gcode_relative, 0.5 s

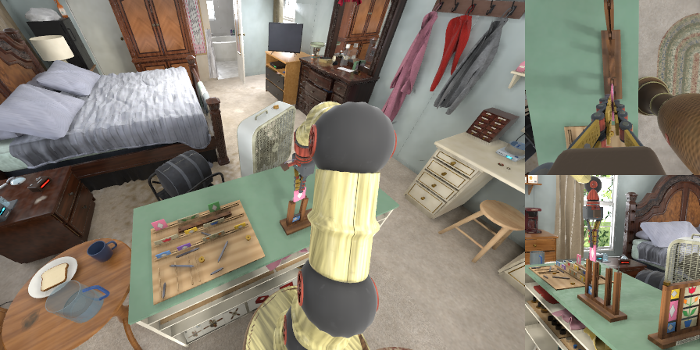R 402 -371 296, -1 -7 -100, -97 26 -1, 3. Base. Camera 39 136 950, 56 -45 -69, -63 -78 0

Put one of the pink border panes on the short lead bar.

G91 G1 X-1.0 Y-5.0 Z-42.8 A2.8 B-0.7 C0.0 S0.3
